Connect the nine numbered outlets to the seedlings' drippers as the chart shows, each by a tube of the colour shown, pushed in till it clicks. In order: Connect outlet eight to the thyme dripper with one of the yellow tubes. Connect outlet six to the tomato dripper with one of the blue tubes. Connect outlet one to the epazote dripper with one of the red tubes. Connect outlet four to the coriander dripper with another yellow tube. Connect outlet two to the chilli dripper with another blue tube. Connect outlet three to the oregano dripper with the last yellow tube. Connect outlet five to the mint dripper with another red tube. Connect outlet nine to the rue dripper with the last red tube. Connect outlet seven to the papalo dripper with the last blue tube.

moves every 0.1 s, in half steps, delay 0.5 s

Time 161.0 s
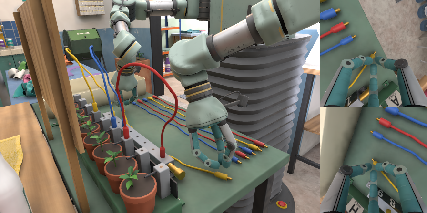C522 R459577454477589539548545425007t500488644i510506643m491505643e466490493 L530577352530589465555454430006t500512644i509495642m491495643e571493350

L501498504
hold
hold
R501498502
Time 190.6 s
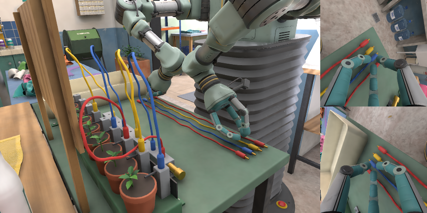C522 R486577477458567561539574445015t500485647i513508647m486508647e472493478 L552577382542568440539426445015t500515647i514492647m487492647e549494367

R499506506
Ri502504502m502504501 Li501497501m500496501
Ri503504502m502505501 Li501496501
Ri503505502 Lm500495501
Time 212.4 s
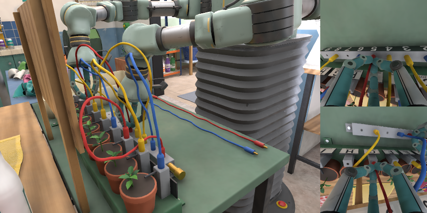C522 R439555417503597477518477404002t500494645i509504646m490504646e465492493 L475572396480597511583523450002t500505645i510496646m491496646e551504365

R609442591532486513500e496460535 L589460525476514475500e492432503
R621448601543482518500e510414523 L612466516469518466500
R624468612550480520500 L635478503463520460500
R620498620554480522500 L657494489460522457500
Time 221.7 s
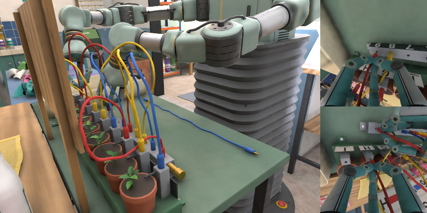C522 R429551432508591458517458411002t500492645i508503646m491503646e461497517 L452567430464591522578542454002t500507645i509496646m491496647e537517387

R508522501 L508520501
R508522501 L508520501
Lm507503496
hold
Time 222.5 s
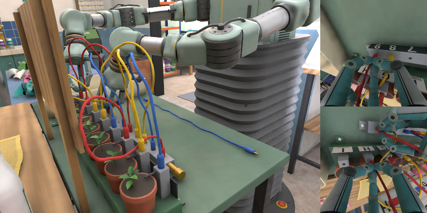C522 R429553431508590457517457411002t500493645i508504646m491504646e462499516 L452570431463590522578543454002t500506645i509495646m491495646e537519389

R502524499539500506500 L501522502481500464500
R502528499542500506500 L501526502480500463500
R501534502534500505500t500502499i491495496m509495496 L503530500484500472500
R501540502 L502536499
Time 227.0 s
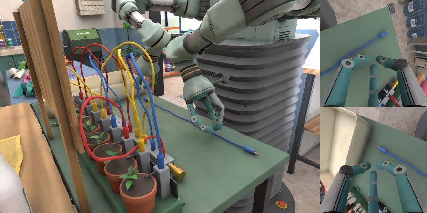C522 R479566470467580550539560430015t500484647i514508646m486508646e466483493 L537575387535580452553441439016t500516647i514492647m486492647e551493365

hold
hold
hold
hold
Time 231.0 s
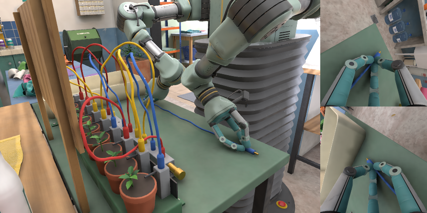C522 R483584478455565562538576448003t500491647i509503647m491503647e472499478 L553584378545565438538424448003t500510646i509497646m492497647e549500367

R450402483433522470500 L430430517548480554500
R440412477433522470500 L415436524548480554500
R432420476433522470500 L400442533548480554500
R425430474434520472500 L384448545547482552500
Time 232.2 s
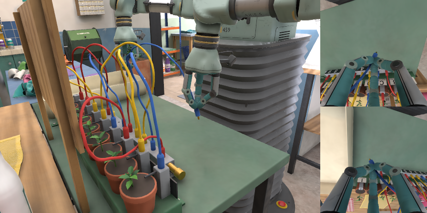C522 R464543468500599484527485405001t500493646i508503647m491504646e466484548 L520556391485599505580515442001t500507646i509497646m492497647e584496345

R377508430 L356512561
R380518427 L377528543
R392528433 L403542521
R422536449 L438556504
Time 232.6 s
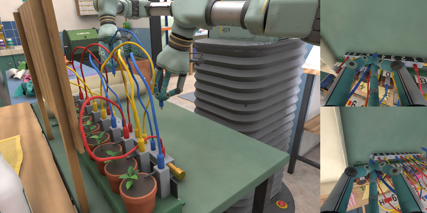C522 R450540463507592462518462410001t500493646i508503647m491504646e467489553 L497554404467592519579538452001t500507646i509497646m492497647e572504350

R451536464 L466556495
R477526480 L486544495
hold
hold
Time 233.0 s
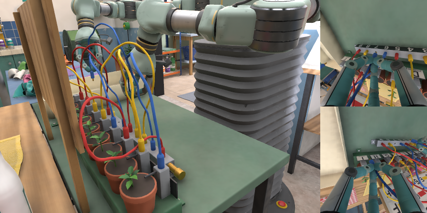C522 R434541454509591459517458411001t500493646i508503647m491504646e463491538 L475555413464591522578542453001t500507646i509497646m492497647e553507364

R503500500
hold
hold
hold
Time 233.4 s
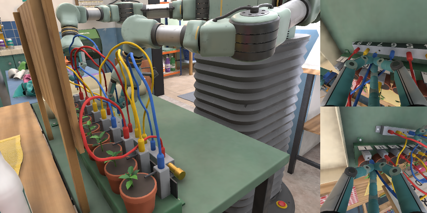C522 R420548446509591459517458411001t500493646i508503647m491504646e461493524 L464564414464591522578542453001t500507645i509497646m492497647e549512370

R504496499
R506494498 L506496498
hold
hold
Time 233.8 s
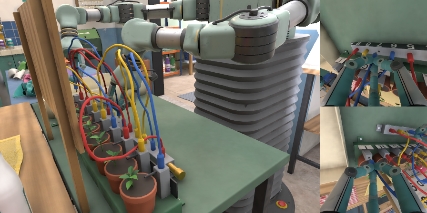C522 R420549446508591459517458411001t500493646i508503647m491504646e461494524 L464565414464591522578542453001t500507645i509497646m492497647e549513370

hold
hold
R506500501 L503500498
R504504502 L504502495
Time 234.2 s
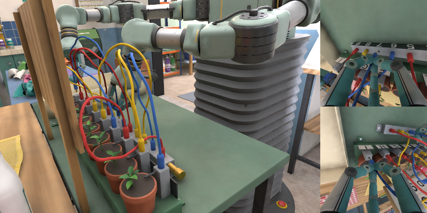C522 R420549445508591459517458411001t500493646i508503647m491504646e461494524 L464565414464591522578542453001t500507645i509497646m492497647e549513370

R504506502 L504506492
R502506503 L506508491
R503506500 L502508493
R500506497 L499506496
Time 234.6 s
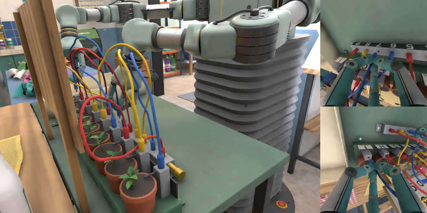C522 R420548445508591459517458411001t500493646i508503647m491504646e461494524 L464565414464591522578542453001t500507645i509497646m492497647e549513370

R501506494 L496506498
R500506493 L496506501
R501506494 L498508501
R503510498 L501510502
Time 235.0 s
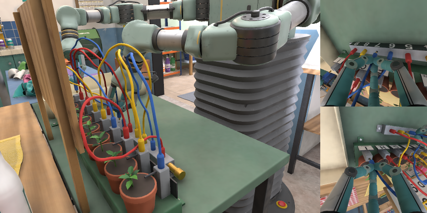C522 R420550446508591459517458411001t500493646i508503647m491504646e461494524 L464567413464591522578542453001t500507645i509497646m492497647e549513369

R506514501 L502516503
R507520502 L504520505
R505518504
L503516500
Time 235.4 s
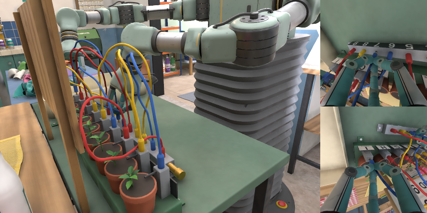C522 R419551445508591459517458411001t500493646i508503647m491504646e461495523 L464568413464591522578542453001t500507645i509497646m492497647e549514370

R501512502
hold
hold
hold
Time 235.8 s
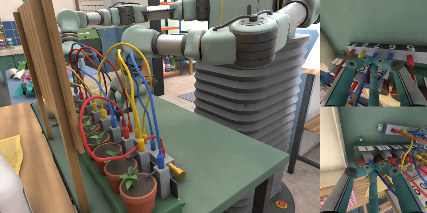C522 R420553445508590458517457411001t500494645i508504647m491504646e461496523 L463569413463590522577543453001t500507645i508497646m492497647e549515371

hold
R503514500514500502500 L503514500493498488500
R502518499528500504500 L501518502488498477500
R502522499538500507500 L501522504480500467500
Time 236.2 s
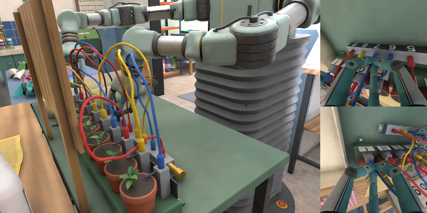C522 R420553445508590458517457411001t500494645i508504647m491505646e461497523 L463570413463590522577543453001t500507645i509496646m492496646e549516371

R502526499540500507500 L500526503480500463500
R500532500532500506500 L501530502484500472500
R501536502t500504498i490494495m510495495 L503536500m509504496
R501538502i489494495m511495495 L504542499t500497499
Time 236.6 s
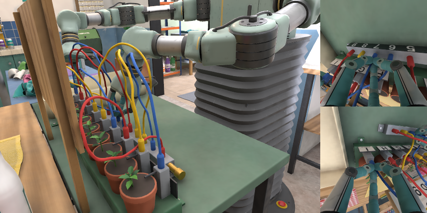C522 R419553445507591460517459410001t500494645i508504647m491505646e461497522 L463570413465591521578541453001t500506645i509496646m492496647e549516371

R502542503t500505497i487494493m512494494 L506538498
R502544503t500506497i486493493m513494494 L506540498
Rt500507496i485493492m514493492
Rt500507496i485492491m516493492 L503538498
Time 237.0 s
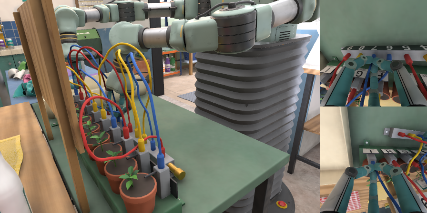C522 R419554444504597476518476405001t500494645i508504646m490505646e462493513 L463571414480597512583523450002t500506645i509496646m491497646e540509379

Rt500508496i483491491m517492491
Rt500509495i482491490m518491490
Ri481490489
R502536503i482490489 L502532499t500499500i492504497m509504497
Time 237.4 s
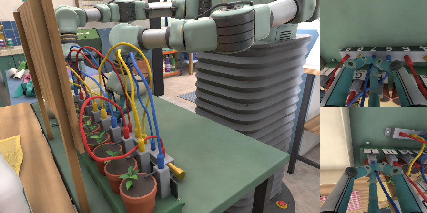C522 R419555445503597477519477404001t500495645i508504646m490504646e462493511 L463572414480597511583523450001t500505645i509495646m490496646e539509381

R503510500t500501498i490495494m510496494 L502508499t500506501i498501499m503500498
R504488502t500486501i506504499m496504499 L504486499t500516502i508495500m492494500
R509480516t500478502i515509501m487509501 L516480495t500522502i514492501m486491501
R518476534t500479502i517511501m485511501e496476538 L532476496i515491501m484490501
R541470554i514510502m487509502 L551472504i511493501m486491501
R564466569i506504501m494504501 L564472515i504497500m490493500
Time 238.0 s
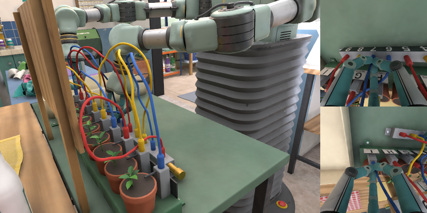C522 R419555444502597477519477404001t500495644i508504646m490504646e462493511 L463572413479597511583523450002t500505645i510495646m490496646e539510381

R590454580497500500500i501501500 L570466527502500503500m493495500
R605444586493500498500 L574462535504500505500m496498500
R619448595489500496500m501499500 L583462540507500510500m501501500e543490450
R624458605486500495500 L594460542507500512500m504503500e550502447
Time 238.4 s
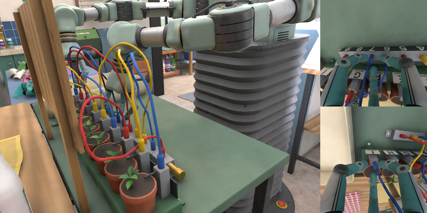C522 R420553447504598480518479404034t500474646i521512646m479512646e462491514 L465571413482598511584521450035t500526647i522488646m479488646e540508379

R621468611481500494500 L606440541509500516500m505503500e557530450
R609470611478500494500 L609412535512500519500e561550454
R589472598478498494500 L598390527512500519500e550550467
R569474578481498494500 L580386517510500517500m501501500e538528474
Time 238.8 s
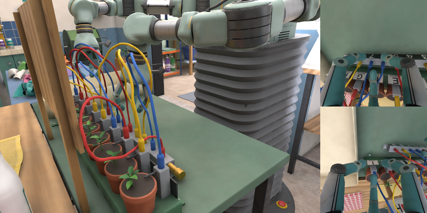C522 R433546459504597478518477404041t500472646i525514647m475515647e463486533 L476565417480597511584523450044t500528647i525486646m471482647e545506372

R544476552485498496500 L554398509510500513500e521506484
R524482529488500497500 L532416503507500510500e508490491
R511488514 L516446501
L507470500
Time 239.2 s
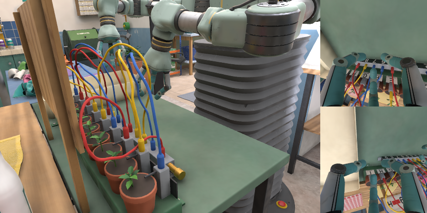C522 R451541476505594468517467407040t500472646i524514646m476514647e470487559 L491555424471594516581533452041t500528647i525486646m475485647e554508364

hold
hold
hold
hold
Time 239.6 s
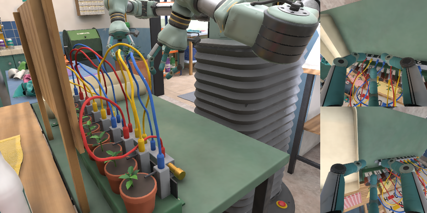C522 R458538485507591460517460410040t500472646i524514646m476514647e479489574 L500541425465591520578541453040t500528647i525486646m476486646e559511360

hold
hold
hold
hold
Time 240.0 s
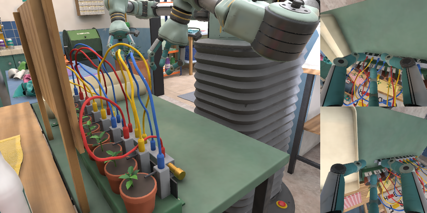C522 R458537485508591459517458411040t500472646i524514646m476514647e480489575 L500537425464591521578542454040t500528647i525486646m476486646e559510360

hold
hold
hold
hold
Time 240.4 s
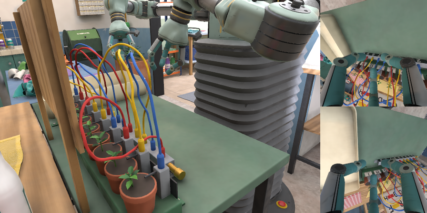C522 R458537485508591459517458411040t500472646i524514646m476514647e480489575 L500537425464591521578542454040t500528647i525486646m476486646e559510360

hold
hold
hold
hold
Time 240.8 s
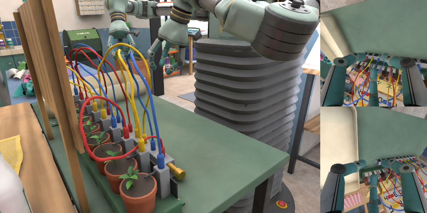C522 R458537485508591459517458411040t500472646i524514646m476514647e480489575 L500537425464591521578542454040t500528647i525486646m476486646e559510360

done
